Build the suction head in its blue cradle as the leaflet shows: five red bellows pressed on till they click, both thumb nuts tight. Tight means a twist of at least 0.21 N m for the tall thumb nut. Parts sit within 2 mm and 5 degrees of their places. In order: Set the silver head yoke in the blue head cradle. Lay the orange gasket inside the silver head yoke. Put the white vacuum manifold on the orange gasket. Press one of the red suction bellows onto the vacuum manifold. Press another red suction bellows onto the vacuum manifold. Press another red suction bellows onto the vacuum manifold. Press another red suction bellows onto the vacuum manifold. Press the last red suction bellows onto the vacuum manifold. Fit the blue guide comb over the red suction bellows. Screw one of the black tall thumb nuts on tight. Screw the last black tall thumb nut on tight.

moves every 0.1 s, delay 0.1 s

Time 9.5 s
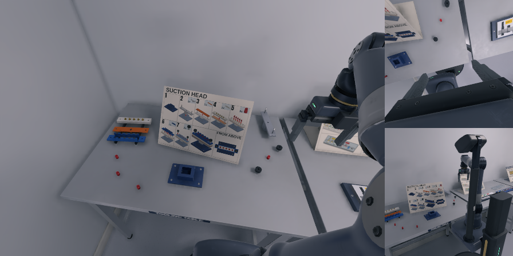C544 R588591325500600499599500484110e544530252 E508544

hold
R500497500
R500491500e500491500
R500483500e500482500
R500477499e500478500
R500474499e500479500
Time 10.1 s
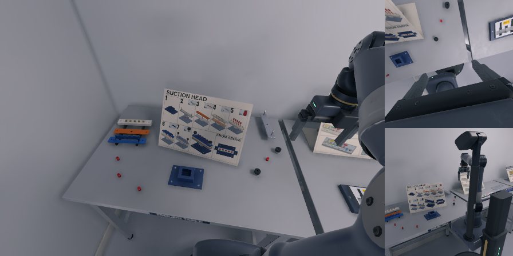C544 R588590325500600499599500484110e544530252 E508544

R501475500e500479500
R501479500e500479500
R500480500e500479500
R500479499e500479500
R500482499e500479500
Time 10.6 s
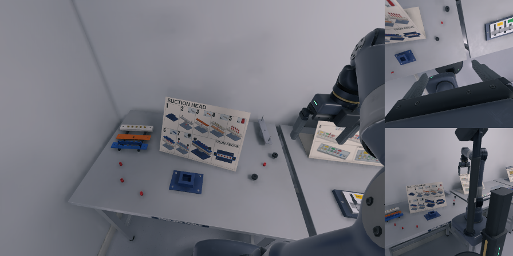C544 R588589325500600499599500484110e544530252 E508544

R500489500e500482500
hold
hold
hold
hold
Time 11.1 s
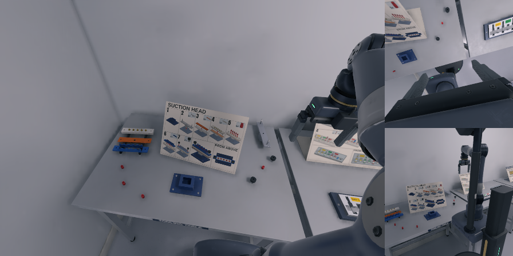C544 R588591325500600499599500484110e544530252 E508544

hold
B501502500
B505510500
B511523500
B516535500
B520544500
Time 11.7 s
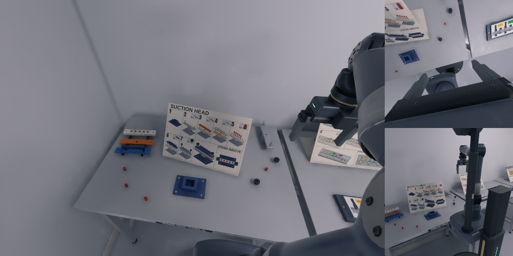C544 R588591325500600500599500484110e545530251 E508544

B524551500
B526554500
B526554500
B524552500
B521546500
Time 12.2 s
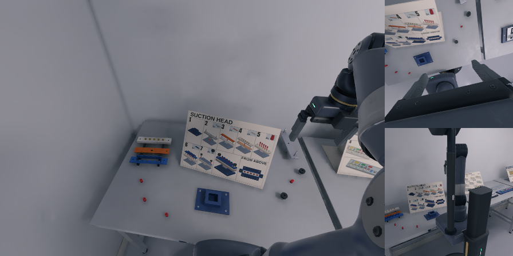C544 R588591325500600499599500484110e544530252 E508544

B518537500
B513527500
B507515500
hold
hold
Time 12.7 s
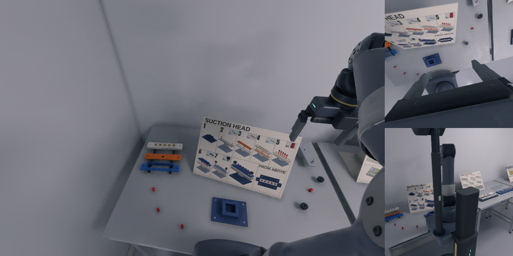C544 R588591325500600499599500484110e544530252 E508544

hold
hold
R500500500 E498502
E486516
E469536
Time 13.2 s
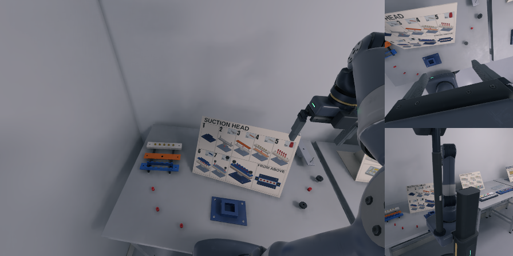C545 R586590326500600499599500486110e543530253 E508545

E457549
E462544
hold
hold
hold
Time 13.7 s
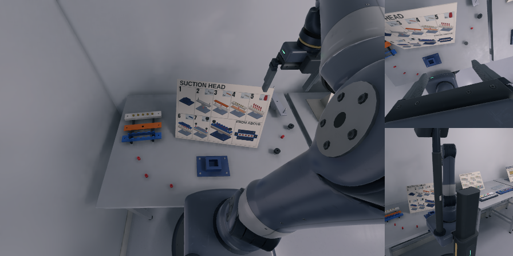C556 R569586341500600499600500502110e539526262 E498556

hold
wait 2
R501499500500500500460
R503496503500500500460
R507494509500500500460
R515501519500500500460
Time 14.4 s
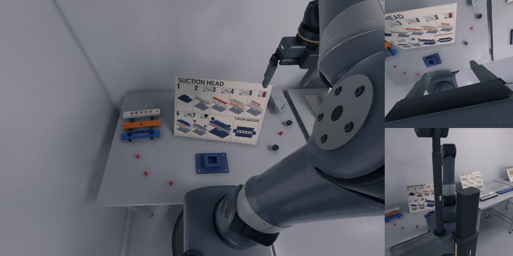C556 R569586342500600500600500502097e539526262 E498556

R522511528
R526519535500499500500
R528523537
R529526538
R528526537501499500500
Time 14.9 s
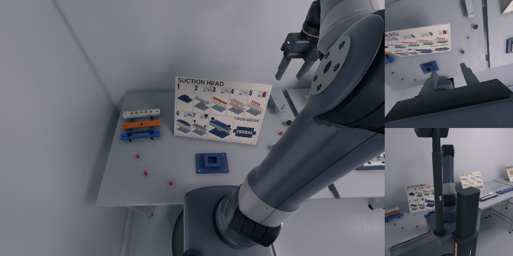C556 R583594359500600499600500503057e549529284 E498556

R528527536
R528527536501499499500
R527528536
R527529536500499500500
R528530536500499500500
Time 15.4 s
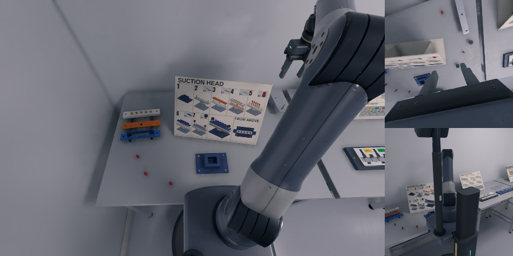C556 R598609378500600499600500505057e561541306 E498556

R528531535501499499500
R526532534501499499500
R525532533501499500500
R524534531501499500500
R523537529
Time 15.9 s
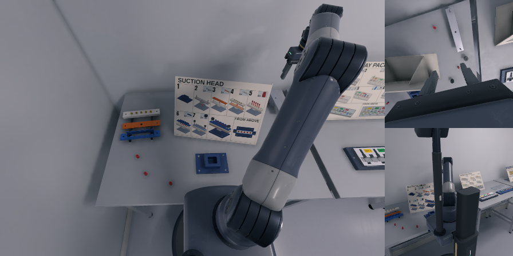C556 R611625395500600499600500507057e571557321 E498556

R521541527501499499500
R517543523
R513545517501499500500
R509545512
R505537506
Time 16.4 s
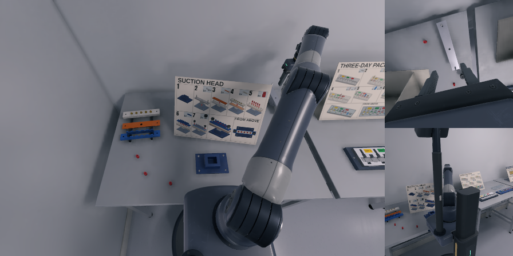C556 R621648408500600499600500508057e580585335 E498556

R501527502
R500517500
R500512500500499500500
R500506500
R499503499
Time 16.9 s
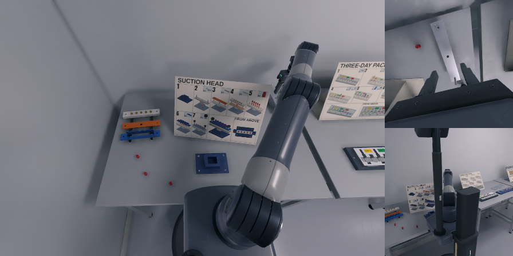C556 R623663410500600500600500510057e581594337 E498556

hold
hold
hold
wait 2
R499499498
hold
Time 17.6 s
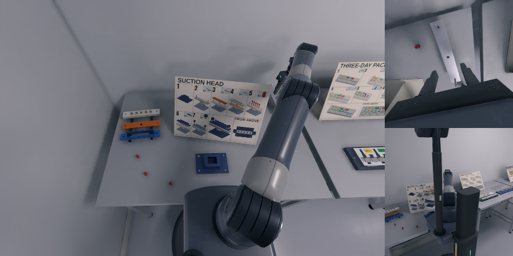C556 R623663410500600500600500510057e581593337 E498556

hold
hold
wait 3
R500509499
R500520499
R501528499
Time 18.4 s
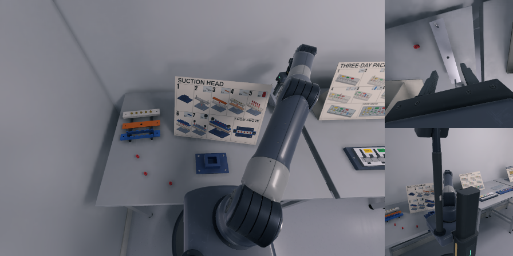C556 R623668410500600500600500510057e581595338 E498556

R502531500
R501525500
R500517499
R499509499
R500505499
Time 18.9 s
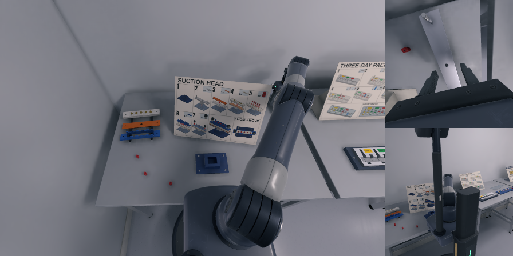C556 R623680410500600500600500510057e582601339 E498556

R500502499
hold
hold
R499499499500500499460
R499499499500500499460
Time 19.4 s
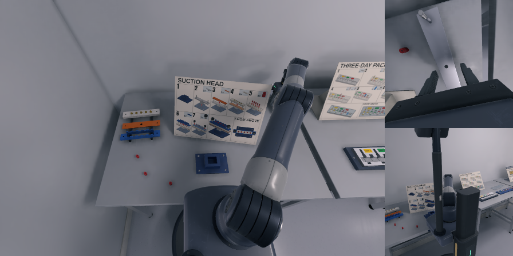C556 R623681410500600500600500510056e582601339 E498556

R499498499501500500460
R500499499501500500460
R500499499500500500462
hold
hold
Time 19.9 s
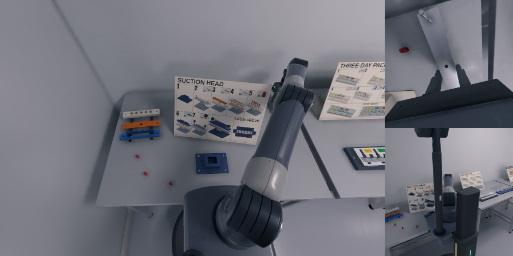C556 R623680410500600500600500510036e582601339 E498556

hold
R500493499
R500487498
R502484489501499500500
R505485476501498500500
R508484461500495500500
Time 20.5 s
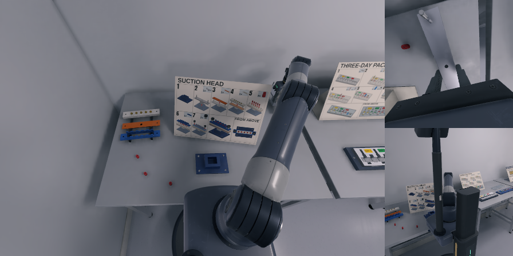C556 R624677407500600500599500511035e582596337 E498556

R508484452500492500500
R506484447500491500500
R504484446500490500500
R501484446501490499500
R498484447501490499500
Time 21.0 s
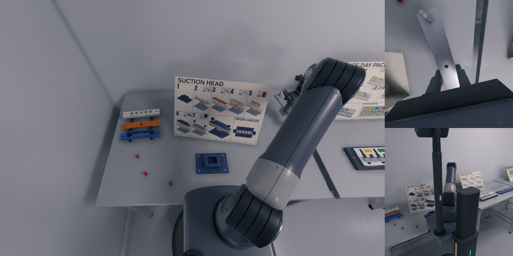C556 R627668378501600502596499528035e582564320 E498556

R494484447500490500500
R490485447500489500500
R485486448501488499500
R481487451501488499500
R476488452500487499500
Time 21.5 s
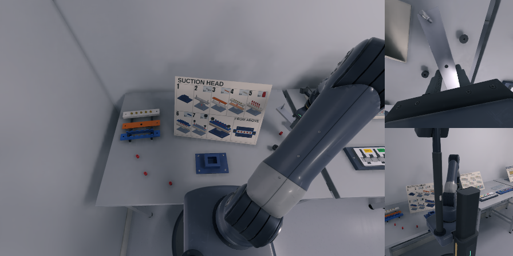C556 R622662353501600503589497546035e578548306 E498556

R471489454500486500500
R466491459500485500500
R461492462499483500500
R456494467499482499500
R453496471499481500500
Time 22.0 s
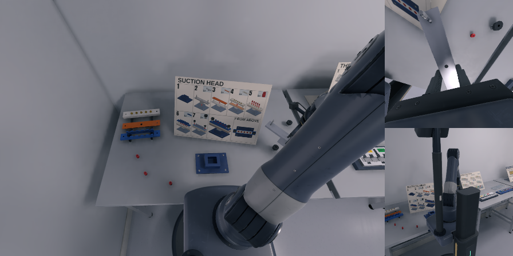C556 R601657329502600504569496572035e562533287 E498556

R451499476499481500500
R449501481499480500500
R448502485498480501500
R447503488498480501500
R447504493499481501500
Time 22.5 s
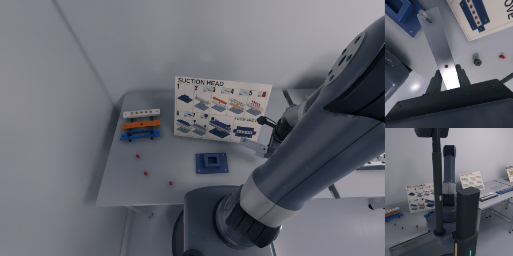C556 R576657320501600501541498591035e551528280 E498556

R446505496499482501500
R446507499499483501500
R446508501500484501500
R448509504500487502500
R450509505499489502500
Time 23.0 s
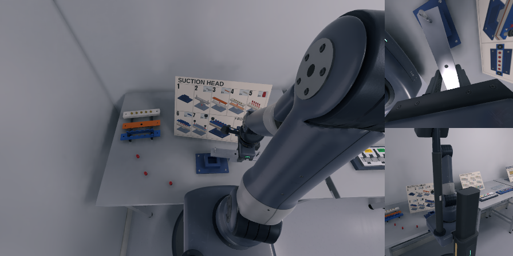C556 R545662319501600501508499600035e540528280 E498556

R459509506499491501500
R470507506500494501500
R483506504500497501500
R492506503
R497505502
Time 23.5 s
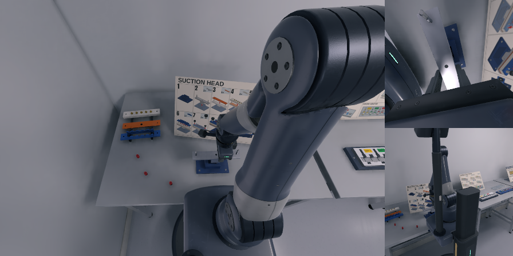C556 R531666321501600500498500600035e535530288 E498556

R499503501
hold
hold
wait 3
R501499501
R502499501
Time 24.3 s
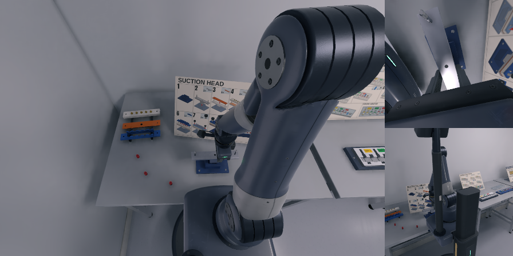C556 R530668322501600500498500600035e534530289 E498556

hold
hold
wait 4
R498501500
R497502500
R497503500500500501500
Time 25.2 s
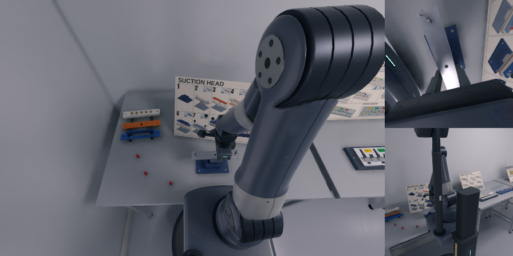C556 R530668322501600500498500600035e534531290 E498556

R498503499
R499503499
R500503500
R501503500
R501504499
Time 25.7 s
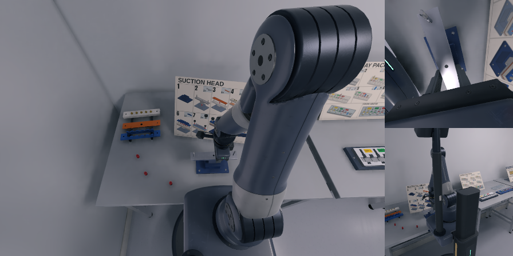C556 R529670322500600500498500600035e534532293 E498556

R501507499
R501510500
R501512500
R501510500
R501505499
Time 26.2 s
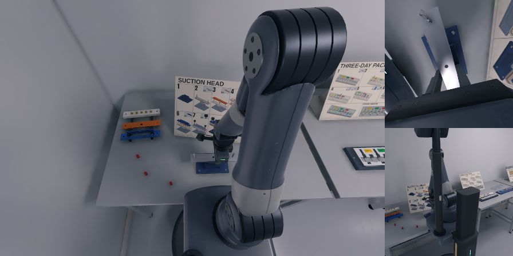C556 R529676322500600500498500600036e533535301 E498556

hold
hold
R501501499
R501500499
hold
R501499499
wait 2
R501500500500500500511
hold
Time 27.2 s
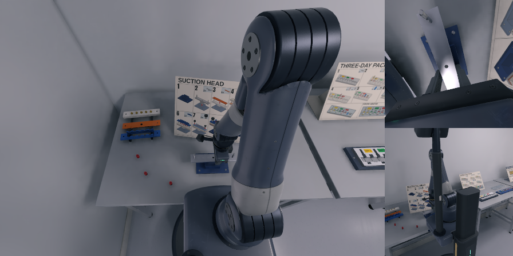C556 R529676322500600500498500600039e533535301 E498556

hold
R500500499
hold
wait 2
R501497500
R501494500
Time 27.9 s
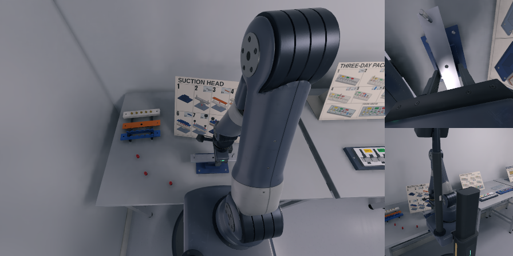C556 R529676322500600500498500600046e533535301 E498556

R500490500
R499487500500500500507
R494483503
R486483508
R472486517500499500500
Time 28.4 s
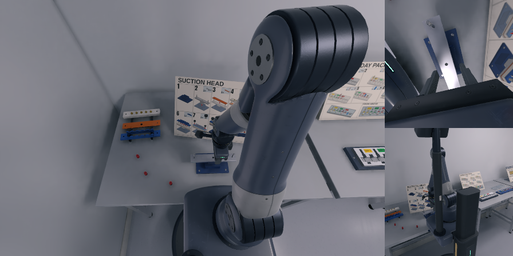C556 R527669323500600500498500600053e533532293 E498556

R460490524
R454494527500499500500
R452496528500498500500
R453498527
R453499528500499501500
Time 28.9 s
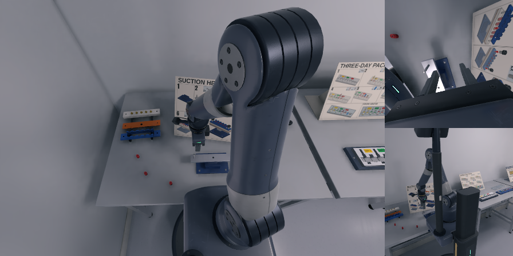C556 R505665337501600500495500600053e524533295 E498556

R453499528500498501500
R453500528500498501500
R452500528
R454500528500499501500
R453500528500498501500
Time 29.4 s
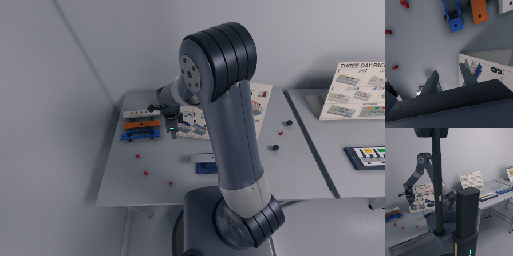C556 R479665353501600500493500600053e511541304 E498556

R453501528
R454502527501498501500
R454503527
R454505528
R458507525500499500500
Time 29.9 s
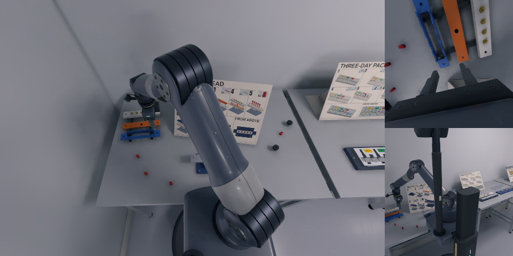C556 R451667370500600500490500600053e494559315 E498556

R466510520
R477512514
R489511507
R496509502501499501500
R500507500
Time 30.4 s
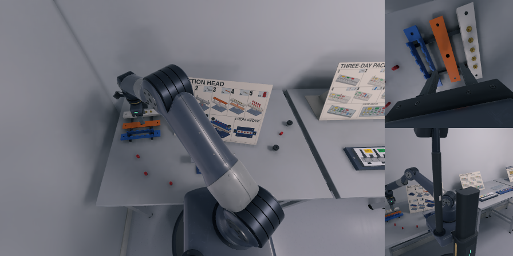C556 R440673377501600500489500599053e487571320 E498556

R501503499
R501501499
hold
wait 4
R502498499
hold
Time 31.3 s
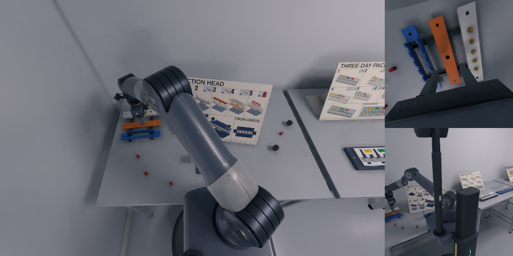C556 R440674377500600500488500599053e487572321 E498556

hold
hold
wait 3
R499511500
R498522501
R498524501
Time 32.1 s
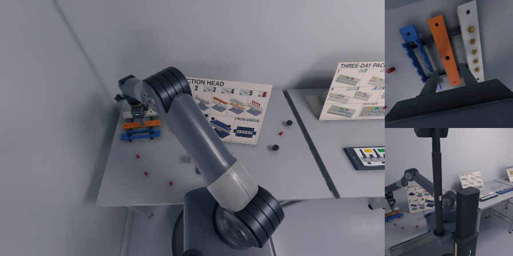C556 R439678377500600500488500599053e486573321 E498556

R500518500
R501513499
R501508499
hold
hold
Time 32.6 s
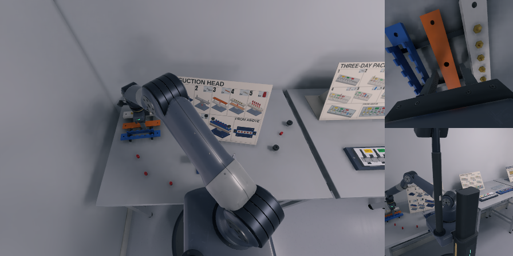C556 R439686377500600500488500599053e484579323 E498556

R501499499500500500460
R501499499500500500460
R501499499500500500460
R501499499500500500460
R501499499500500500490
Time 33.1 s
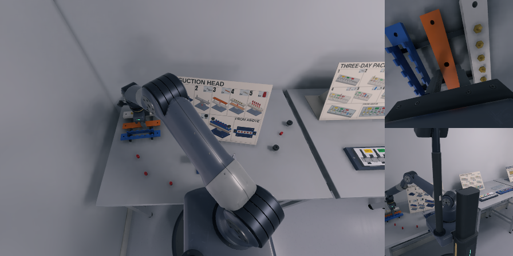C556 R439686377500600500488500599035e484579323 E498556

R501499499500500500490
R501499499500500500490
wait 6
R501493499
R501486499
R502479497
R504475494500501500500
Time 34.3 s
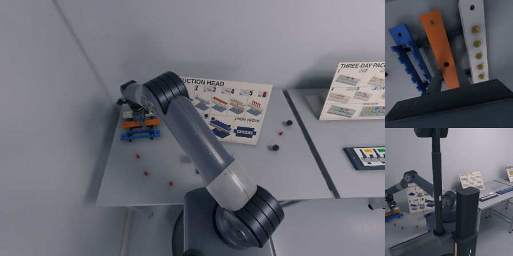C556 R439681377500600500488500599035e485576322 E498556

R511468485
R520466475
R530470468500501500500
R537477467
R542483468499501500500
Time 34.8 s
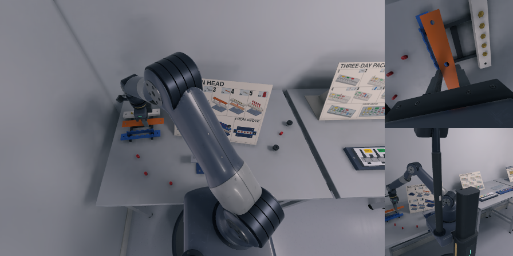C556 R449667366500600501490499599035e492560314 E498556

R544487469499502500500
R546489471
R548489472500501500500
R547491473500502500500
R548492474
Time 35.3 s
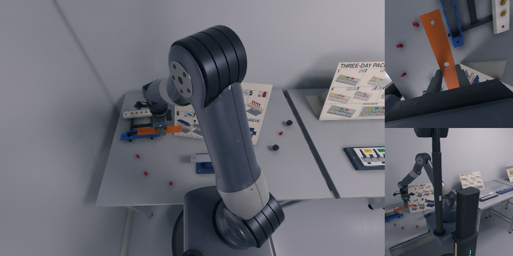C556 R473660350499600500492500600035e507542302 E498556

R549493475500501499500
R549493476500501499500
R550494476500502499500
R550494476
R550495477500501500500
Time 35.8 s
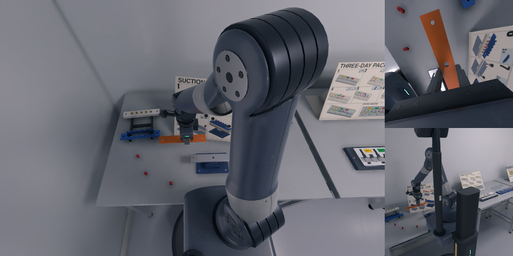C556 R501656335500600500495500600035e525531287 E498556

R551497477
R549499478500501499500
R546501480
R537505485500501499500
R526509489
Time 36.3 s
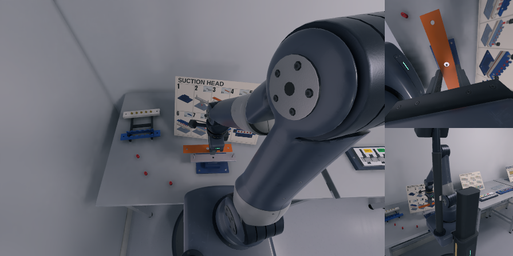C556 R524656324499600501497499600035e534527278 E498556

R513510495
R505509498
R501507500
R501504500
R501502500
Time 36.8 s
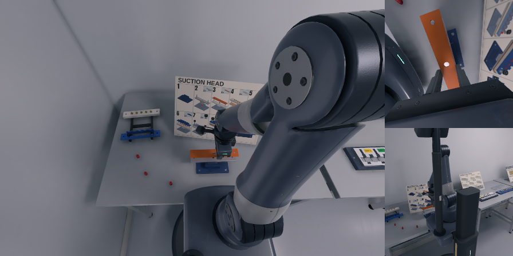C556 R529661322500600500497500600035e535528280 E498556

hold
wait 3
R500500500
R499500501
hold
hold
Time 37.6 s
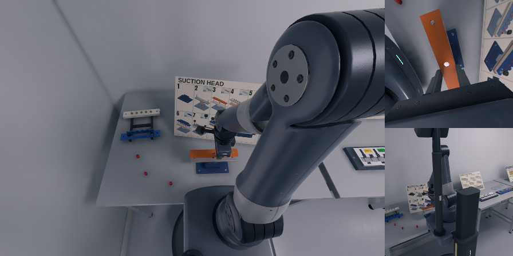C556 R529661322500600500497500600035e535528281 E498556

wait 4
R501502500
R501504500
R501505500
R501505500499500500500
R501505500495500500500
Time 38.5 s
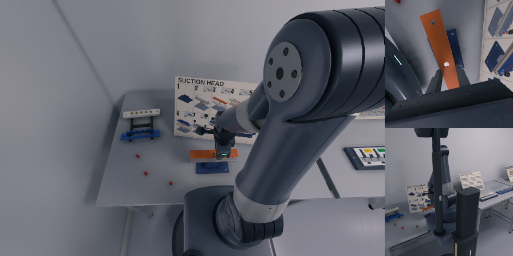C556 R529663322500600500497500600035e535529284 E498556

R500505501491500500500
R500506501491500500500
R500506501492500500500
R501506500
R501506500
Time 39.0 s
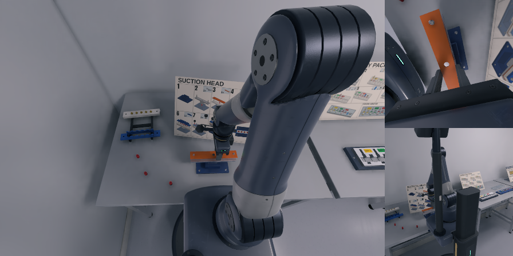C556 R529666322500599486497514599035e534531292 E498556

hold
R500501500
hold
hold
R501502500504500500500
R501504500508500500500
